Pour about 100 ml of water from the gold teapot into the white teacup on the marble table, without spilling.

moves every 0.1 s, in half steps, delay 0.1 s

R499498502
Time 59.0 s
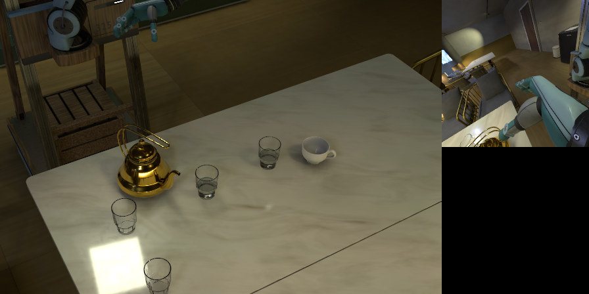C542 R447751650478549416403492521096t515488623i521606624m504606625r487607622l472604602e413684726

Rt507504501i500503499m500501500
Rt537527501i501509496m500509499r500504499
Rt558557487i503525486m500522495r499513495l497504497
Rt549581466i505530479m500538483r497528485l494509493
Rt509586453i504527478m500535479r496530480l490516486
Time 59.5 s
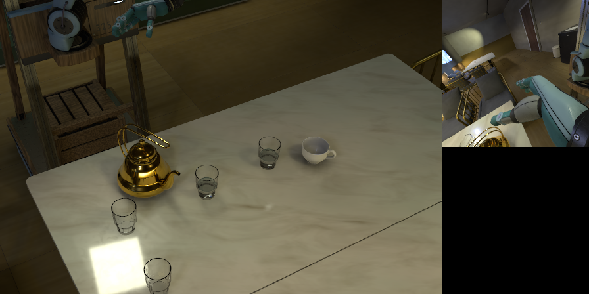C542 R447751650478549416403492521088t553513623i522615620m504617624r487612620l471605602e413684726

Rt485560464r496521484l491516485
Rt481531481i501505495l495507492
Rt492510492i501502497l498503497
Rt496502500i499483509m501489509r500495504l499502497
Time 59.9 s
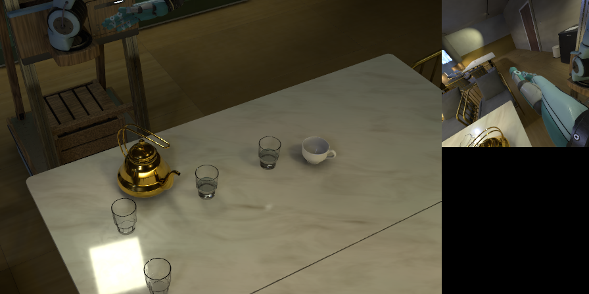C542 R447751650478549416403492521030t561601575i526639603m504652603r482643600l462618591e413684726

Rt501497503i498459510m501464516r502477513l501492505
Rt503495504i497449501m501444510r503453512l504471510
Ri498463492m500450497r503450503l506456503
Rt504497501m500471492r502464494l505464495
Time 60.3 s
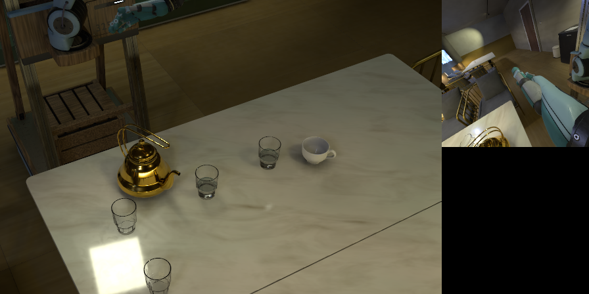C542 R447751650478549416403492521000t561599577i524598613m505614619r484616613l463606598e413684726

Ri500494497
Rt501499502i500498499m500496499r501493496
Rl500497497
R498502495501498503500
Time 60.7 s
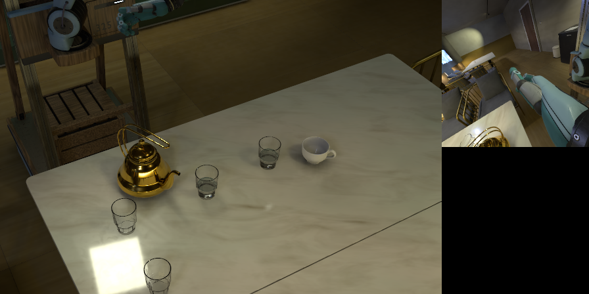C542 R447751650478549416403492521000t565596579i523580605m505585611r487579607l468571593e413684726

R499506486504496505500
R502514471508490511500
R503520458512486516500
R505530441515480522500
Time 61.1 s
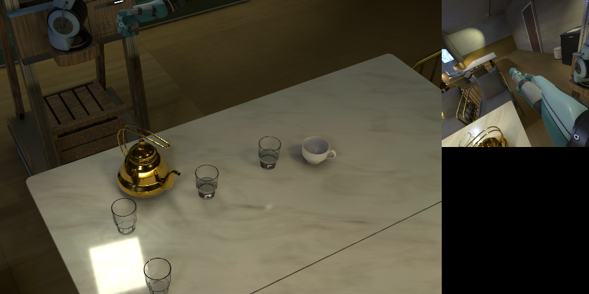C542 R448752647479551417402487517000t564596580i523580605m505584611r487579606l468569591e415684725

R507536426518478526500
R508544415520474529500
R510546412522472530500
R509546409524472531500
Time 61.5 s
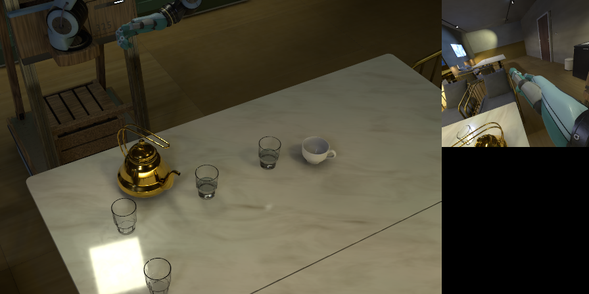C542 R449758636481556419404473504000t564596580i523580605m505584611r487579606l468569591e419687721

R509546409523472533500
R509546409523472533500
R509546409523470533500
R509544409524470531500
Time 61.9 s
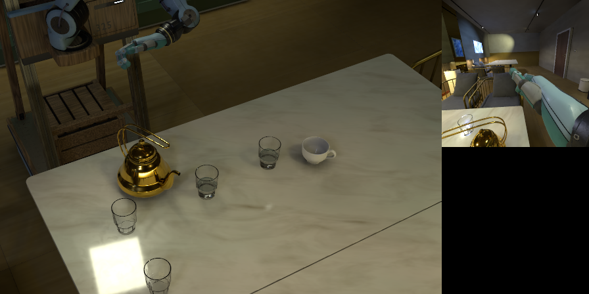C542 R451767621482563425412456484000t564596580i523580605m505584611r487579606l468569591e426691715

R510544412522470530500
R509544414522472530500e533530461
R510544416521472532500
R509542418521472532500
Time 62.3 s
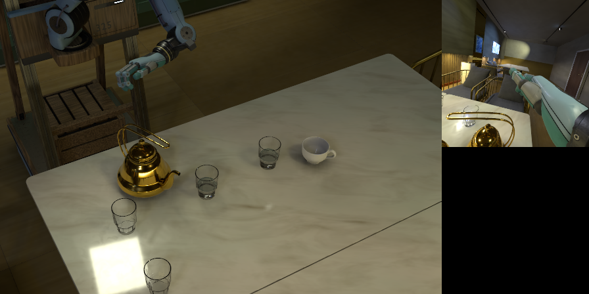C542 R453775606482570431425444463000t564596580i523580605m505584611r487579606l468569591e432695708

R510540421522470530500
R507536429520472529500
R509530439519476527500
R507524454515480522500
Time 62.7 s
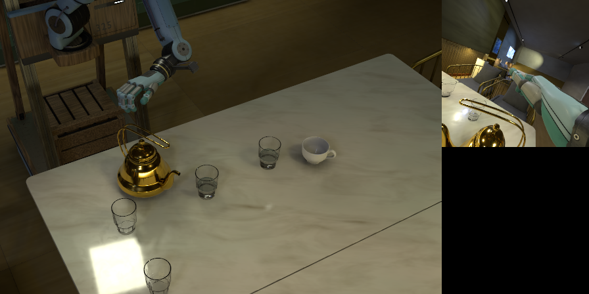C542 R454783592479575437444438445000t564596580i523580605m505584611r487579606l468569591e436700700

R505516466512486516500
R502510480507490508500
hold
hold
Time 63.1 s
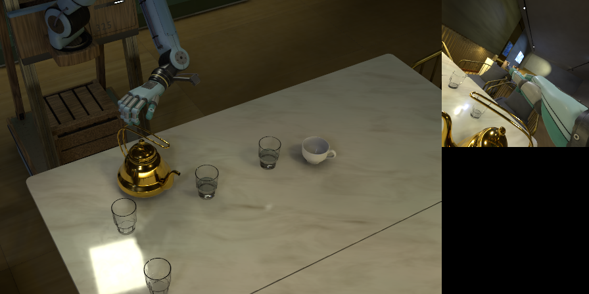C542 R455787585476577441457437435000t564596580i523580605m505584611r487579606l468569591e437703696

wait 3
R499496502
R499494502
hold
hold
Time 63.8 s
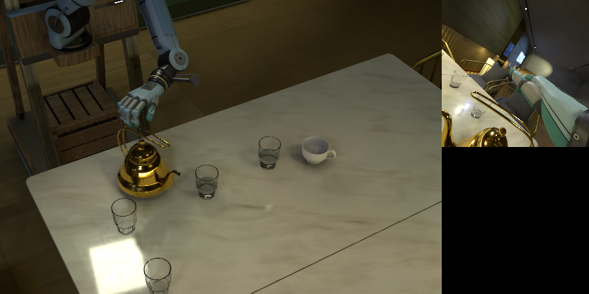C542 R455787585477578441458438434000t564596580i523580605m505584611r487579606l468569591e437703696

hold
R497506501
R495516497
R490530492
R490538490
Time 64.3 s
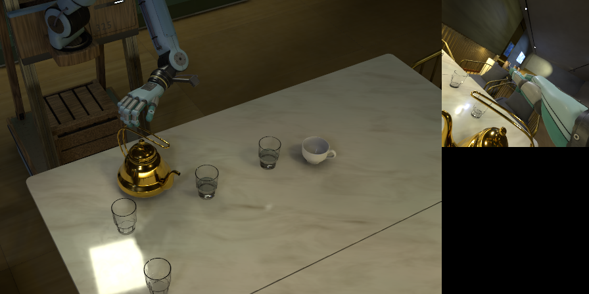C542 R455788584477578441458438434000t564596580i523580605m505584611r487579606l468569591e437703695

R490544490
R493548492
R496548495
R496548498
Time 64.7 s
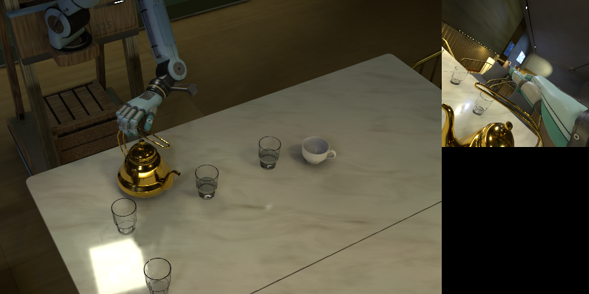C542 R453795583477578441457438434000t564596580i523580605m505584611r487579606l468569591e440707692

R497540501
R497532501
hold
R499506502
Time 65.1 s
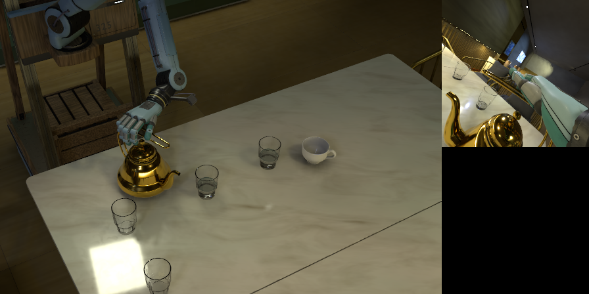C542 R453803582477578441458438434000t564596580i523580605m505584611r487579606l468569591e443711690

hold
Ri500495498m500494497r500495497l501496498
Ri500487493m500485492r500486492l502489493
Ri500488493m500486492r500487492
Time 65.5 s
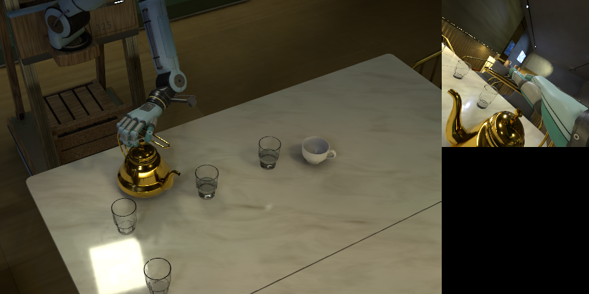C542 R453804582477578441458438434000t564596580i523579605m505583611r487577605l468568590e444712690

Ri500489492m500487491r501488491l501491492
Ri500491491m500489490r501490490l501492492
Ri500492490m500491489r501491490l501493491
Ri499493490m500492489r500492489l500500501
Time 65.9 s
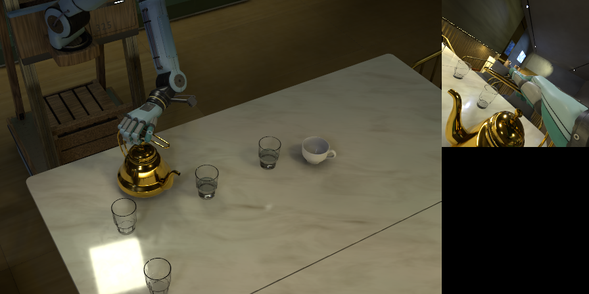C542 R453804582477578441458438434000t564596580i523563594m505564598r488560593l470554580e444712690

Ri500494490m500494489r500494489
Ri500494490m501493488r500494489
Ri500495492m500493488r500494488
Ri500501503m500494488r500495488
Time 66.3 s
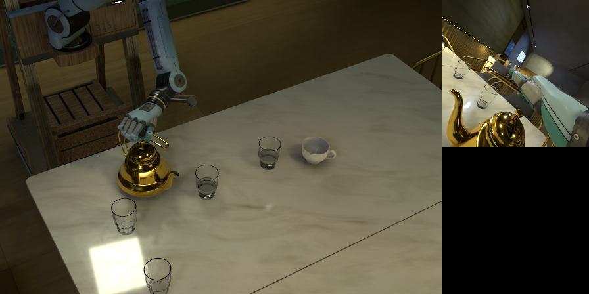C542 R453804582477578441458438434000t564596580i523554580m505555583r488551578l470554581e444712690

Ri500501500m500500501r500500501l500499499
Ri501500500m500501500r500500501
Ri500500499m500500499r500501500l500499498
Rt499500499i500499499m500500499r500500499l500499498
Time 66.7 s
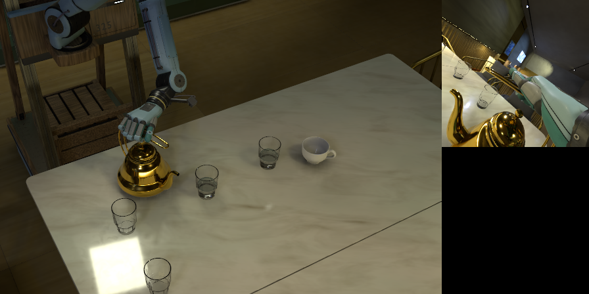C542 R453804582477578441458438434000t564596580i522553579m505551577r488547573l470554580e444712690

Ri500499498m500500499r500500499l500499498
Rm500500499r500500499l500499498
Rt496502499i500499498
Rt494503499i500499498m500500498r500500498l500499499
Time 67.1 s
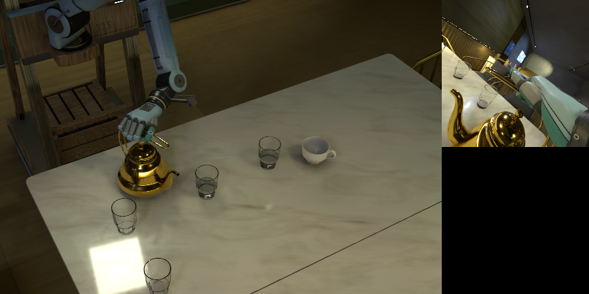C542 R453804582477578441458438434000t563596579i522552577m505551575r488547571l470553578e444712690

Rt494503499m500500498
Rt495502499i500499498
Rm500500498r500500498
Ri500500498
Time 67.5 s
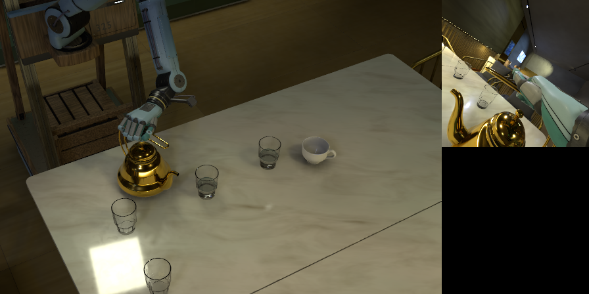C542 R453804582477578441458438434000t556600578i522551575m505551572r488547568l470552577e444712690

Rt499500500i500500498m500500498
R499494502t499500500m500500498r500500498
R501486503i500500498
R503476504500498500500m500500498
R505462503i500500498r500500498
R508448502499496502500m500500498
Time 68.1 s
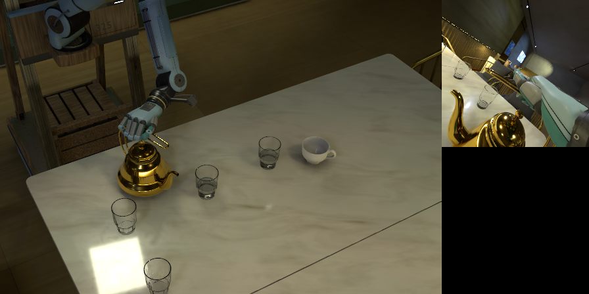C542 R454804582477578441458438434000t554600578i522551572m505550569r488547566l470552578e444712690

R513434501500494500500i500500498m500500498
R519416503502492501500i500500498r500500499l500499499
R523406504503492499500m500500498r500500499e466458529
R525398505503490499500i500500498
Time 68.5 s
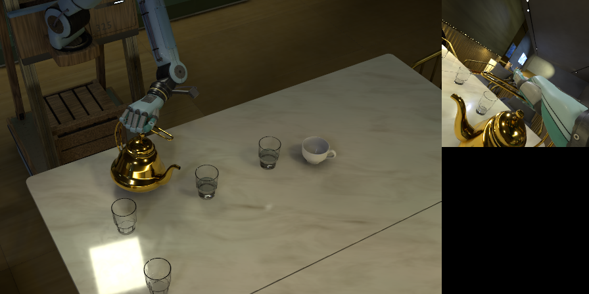C542 R456795582478577440460437433000t554600578i522549571m505550567r488547564l470551577e440707692

R531400506502488501500m500500498r500500499
R538404505500484500500r500500499
R550416505500480500500i501500498m500500498r500500499
R560430503502478501500r500500499l500500499
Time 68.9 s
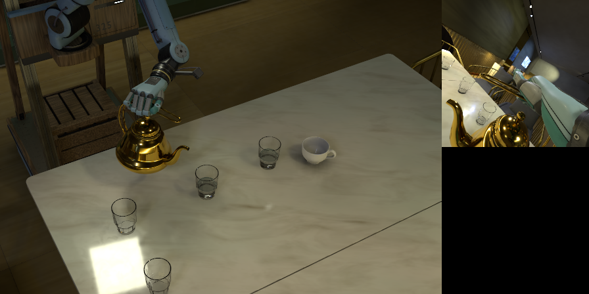C542 R461779582482577439465437430000t554600578i522548570m505550565r488547563l470551576e434700698

R571442505502474501500i500500498m500500498
R579454505504468502500r500500499
R588466505503464504500i500500498m500500498r500500499
R599476507503460504500i500500498l500500499
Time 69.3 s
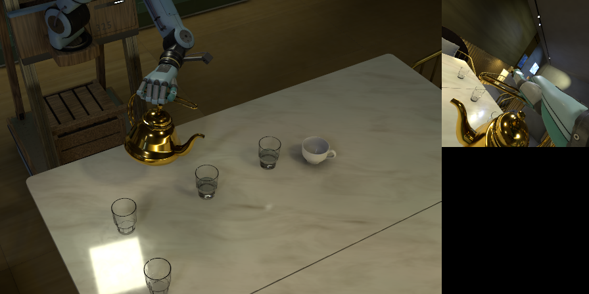C542 R473770582491578438476437426000t554600578i522548569m505549563r488547562l470551575e431697700

R607486509501458503500i500500498m500500498r500500499
R607490509501456503500i500500498l500500498
R608492507503454504500r500500499
R608492507502454505500i500500498m500500498r500500499
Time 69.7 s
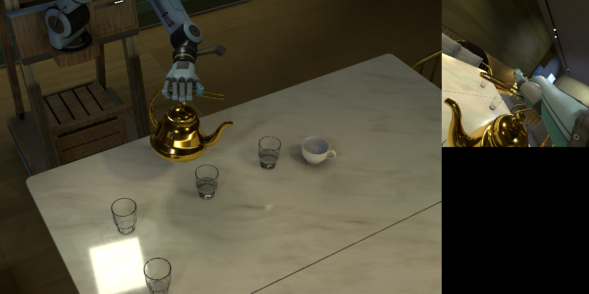C542 R494768583506578437499437422000t554600578i522547566m505548562r488547561l470550575e433699699

R605490508502454505500i500500498
R606492511501456503500r500500499
R604492510501456503500i500500498m500500498
R604492507500456504500r500500499
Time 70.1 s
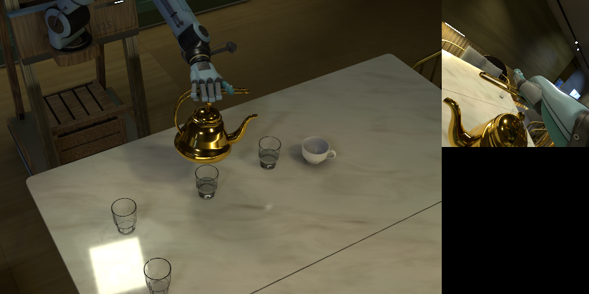C542 R511768584518578441518438424000t554600578i522546565m505547561r488546560l470550575e435701696

R599490507500456504500i500500498
R598492509499456506500m500500498r500500499l500500499
R595492507499458506500
R592494507496458507500i500500498r500500499
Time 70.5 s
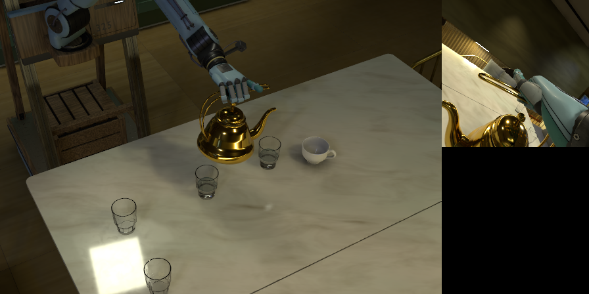C542 R529768585531579446539438432000t554600578i522545564m505547559r488546559l470550575e437706691

R588494505496460507500m500501498
R584494505495460509500r499500499
R580496503494462511500i500500498l500500498
R576496503491464511500m500501498r500500499
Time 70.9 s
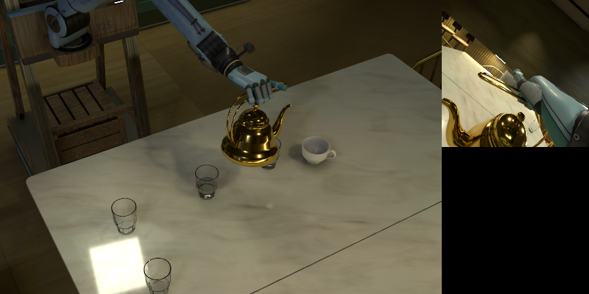C542 R546769586539579453556439444000t554600578i522545562m505546558r488546559l470550575e438712681

R574496502490464510500
R574496502490464510500i501500498r500500499l500500499
R568496501490466510500m500501498
R562496500489470508500r500500499
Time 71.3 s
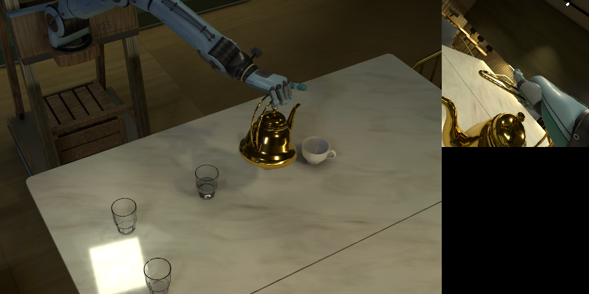C542 R559770586543579458570441461000t554600578i522545560m505546557r488545558l471549575e440723670

R553494499490474506500i500500498l500500498
R544494499493478505500m500501498r500500499
R536492501493482505500
R527492501494486503500i500501498r500500499l500500498
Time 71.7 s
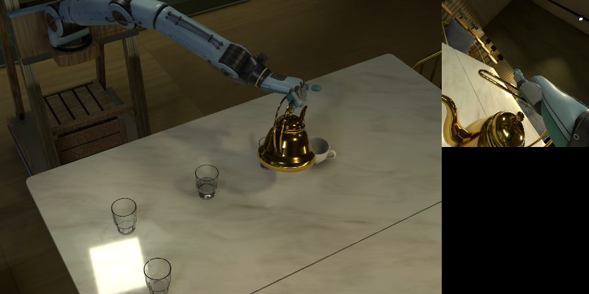C542 R570771586547579461578442476000t554600578i523544558m505545556r488545557l471549575e444737663

R517492502m500501498
R505492503496496503500r500500499
Ri500501499
Rm500501498r500500499l499500498
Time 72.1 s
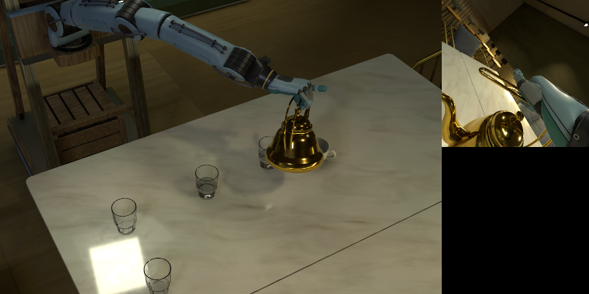C542 R574771585548579462580442483000t554600578i523545556m505545555r488545557l472548575e447744661

hold
R496492503498500504500r500500499
Rl500500498
Rr500500499
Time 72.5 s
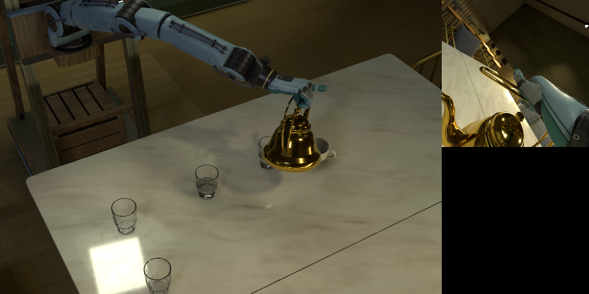C542 R574771585548579461580442483000t554600578i523546556m505545553r488544556l471548575e447744661

hold
Rr500501498
hold
R494490503i500501499
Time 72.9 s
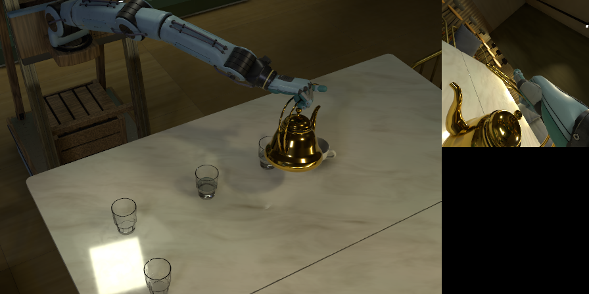C542 R574771585548579461580443483000t554600578i523546556m505545553r488543555l471548574e447744662

hold
Rr500501498
hold
hold
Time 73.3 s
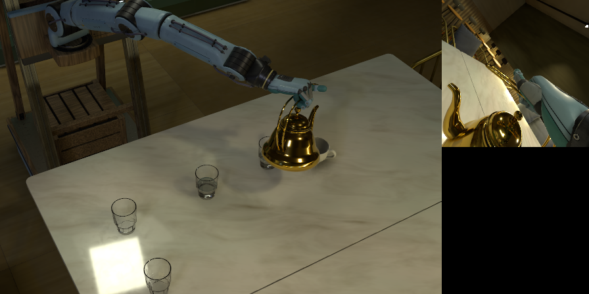C542 R574771585548579461580443483000t554600578i523546556m505544553r488543554l471548573e447744661

hold
hold
hold
hold
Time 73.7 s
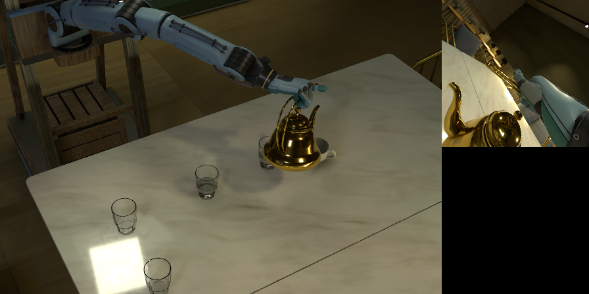C542 R574771585548579461580443483000t554600578i523546556m505544553r488543554l471548573e447744661

hold
hold
hold
hold
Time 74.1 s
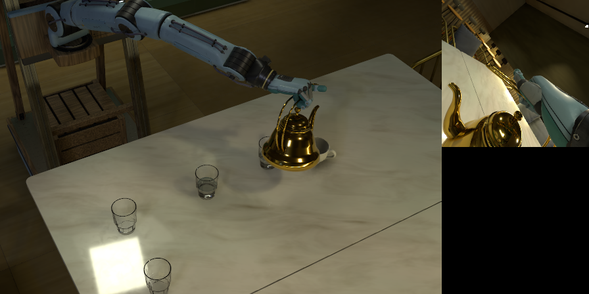C542 R574771585548579461580443483000t554600578i523546556m505544553r488543554l471548573e447744661

hold
Rr499501498
hold
hold
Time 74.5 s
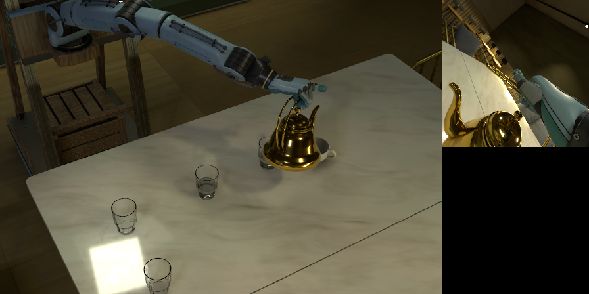C542 R574771585548579461580443483000t554600578i523546556m505544553r488543554l471548573e447744661

hold
Rl500499499
hold
hold
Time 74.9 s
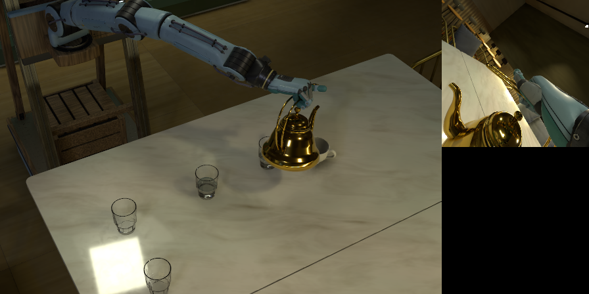C542 R574771585548579461580443483000t554600578i523546556m505544553r488543553l471548573e447744661

R498502504497498505500
R500516504493498508500
R505536507490498510500r500501498
R509550509484496512500
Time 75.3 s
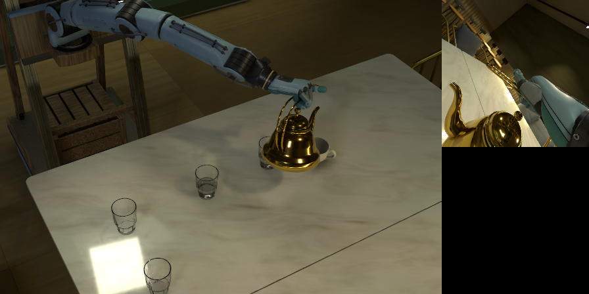C542 R574773585547579460581444485000t554600578i523546556m505544553r488543553l471547572e448745661

R510560510482496513500t501500500
R510562510481496514500t503499501
R512562511481496514500t505498501
R511562513481496514500t507497502
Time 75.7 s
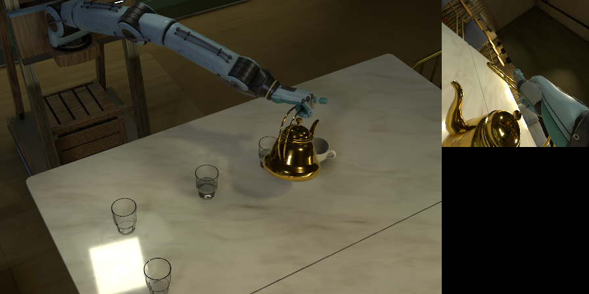C542 R576783586543578454585447491000t555600578i523546556m505544553r488542553l471547572e449748661

R509552512483496511500t508496501
R506538510486498508500
R502520505492498507500
hold
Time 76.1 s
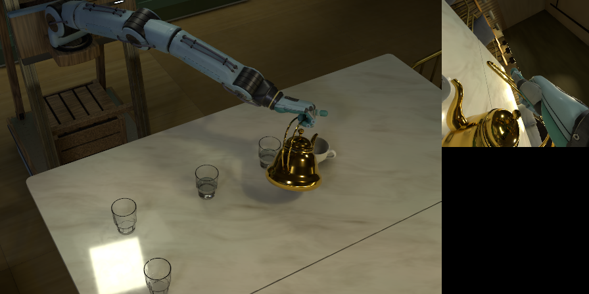C542 R578794587540575448588452497000t562597579i523546556m505544553r488542553l471547572e452753662

hold
Rt501499501
hold
hold
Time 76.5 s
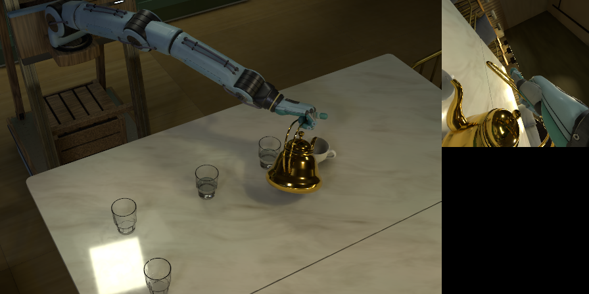C542 R578795588539575447588453499000t563596579i523546556m505544553r488542553l471547572e452754662

hold
R496490503496500503500
hold
hold
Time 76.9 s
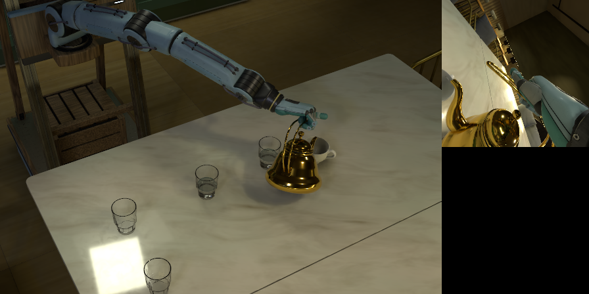C542 R578795588539575447588453499000t563596579i523546556m505544553r488542553l471547572e452754662

hold
hold
R495492504
R496490507495500504500
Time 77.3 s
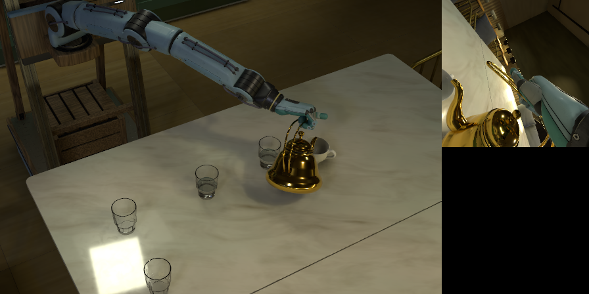C542 R578795587539575447588453499000t563596579i523546556m505544553r488542553l471547572e452754662

R497490510492500507500
R499488511488500509500
R499488511486500508500
R499488513486500508500
